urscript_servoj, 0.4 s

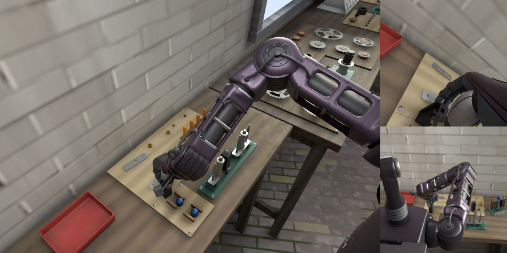R joints 104 12 -125 102 58 -69 118, 521 0 934, 0 0 -100, 97 -26 0, 17, tips 13 23 104, 21 52 106, 6 54 105, -8 33 51, -18 33 46. Torso joints 686. Base. Camera 223 276 1536, 44 -56 -70, -79 -62 1
servoj([1.8085, 0.2047, -2.1785, 1.7870, 1.0168, -1.1997, 2.0600])
rq_move(200)
set_thumb([0.013, 0.023, 0.104])
set_index([0.021, 0.052, 0.106])
set_middle([0.006, 0.054, 0.105])
set_ring([-0.008, 0.033, 0.051])
set_little([-0.018, 0.033, 0.046])
set_torso([0.686])
set_base([0.000, 0.000, 0.0000])

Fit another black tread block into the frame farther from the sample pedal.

servoj([1.8841, 0.2376, -2.1400, 1.8336, 1.0807, -1.2266, 2.0154])
rq_move(247)
set_thumb([0.014, 0.035, 0.101])
set_index([0.019, 0.045, 0.104])
set_middle([0.005, 0.049, 0.103])
set_ring([-0.008, 0.034, 0.048])
set_little([-0.017, 0.033, 0.044])
